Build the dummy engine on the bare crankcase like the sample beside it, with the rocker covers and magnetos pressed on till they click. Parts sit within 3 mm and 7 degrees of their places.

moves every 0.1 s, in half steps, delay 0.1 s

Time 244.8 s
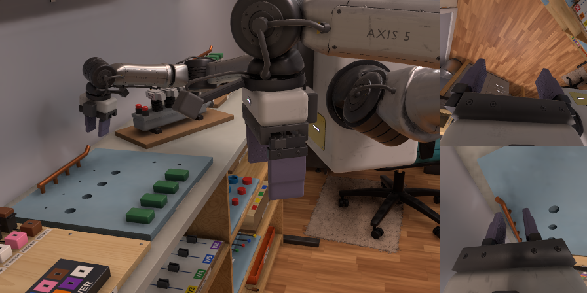C523 R402621575480598509590522462034e480590616 L513567378500600500484500599094e591532355

R444524414501490506500
R447522421501492504500
R454518430501492504500
R463514443501494504500
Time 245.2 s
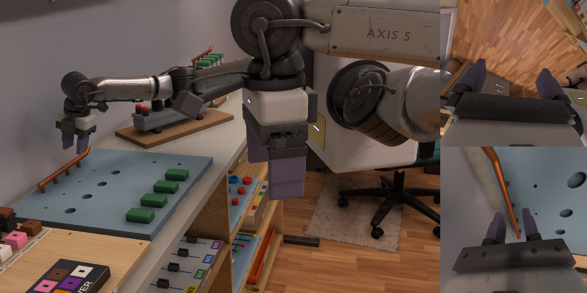C523 R390626557476597509591525468034e469594600 L513567378500600500484500599094e591532355

R471512458501496504500
R479508471500496502500
R490504483
hold
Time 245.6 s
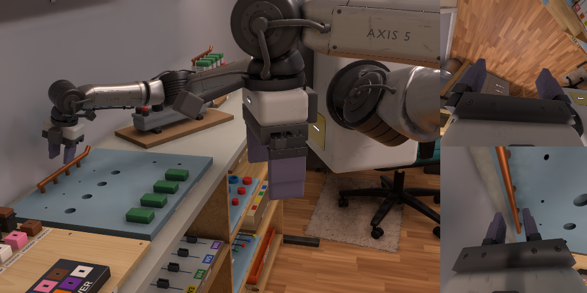C523 R385628548474596508592527472034e464594590 L513567378500600500484500599094e591532355

R500500500500500502500
hold
hold
hold
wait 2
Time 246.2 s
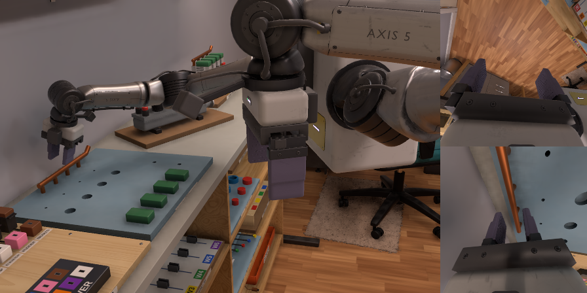C523 R385628548473596508592528472034e464594590 L513567378500600500484500599094e591532355

R496510501500500500493
R494520503
R494530503
R492536503
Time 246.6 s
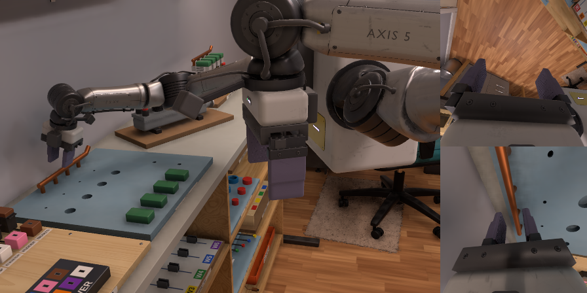C523 R384631548474596508592528471029e464595589 L513567378500600500484500599094e591532355

R490536503
R490534503
R494526503
R496518501
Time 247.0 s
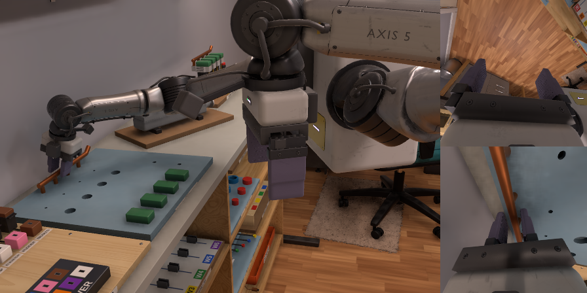C523 R382639549474596508592528472027e464598587 L513567378500600500484500599094e591532355

hold
hold
R500500500500500500473
hold
hold
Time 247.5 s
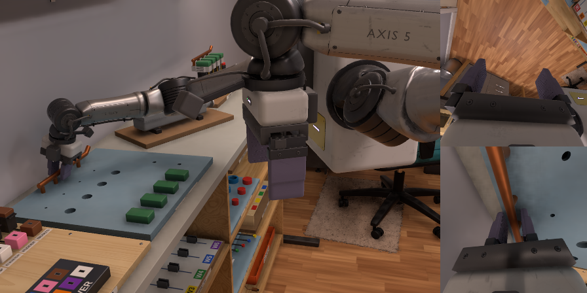C523 R381640549474596508592528471027e464599586 L513567378500600500484500599094e591532355

hold
hold
hold
R500496500
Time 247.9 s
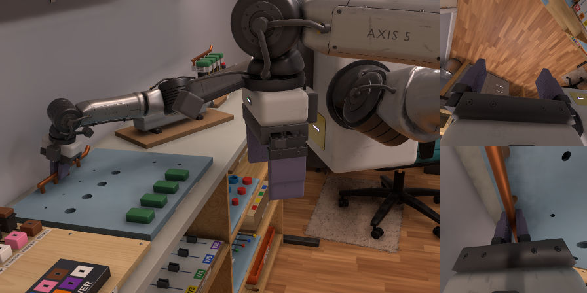C523 R381640549474596508592528472013e464599586 L513567378500600500484500599094e591532355

R500486500
R500474502
R503466504500492500500
R509464511500482500500
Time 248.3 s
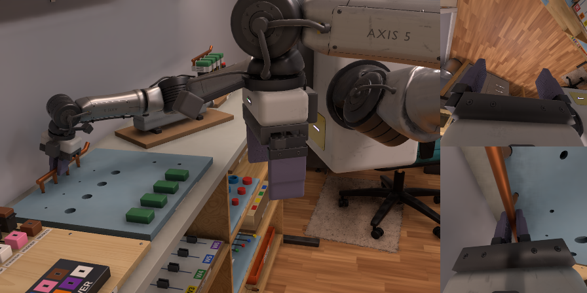C523 R381637549473596508592528472013e464597587 L513567378500600500484500599094e591532355

R521468529500472500500
R531474544500468500500
R538478553500464498500
R541478556500462498500
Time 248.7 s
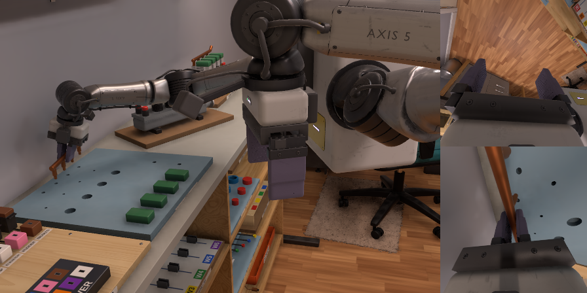C523 R386630556472596502596528493013e467595596 L513567378500600500484500599094e591532355

R541476556500462500500
R539476555500464500500
R539476555500464500500
R539476555500462500500
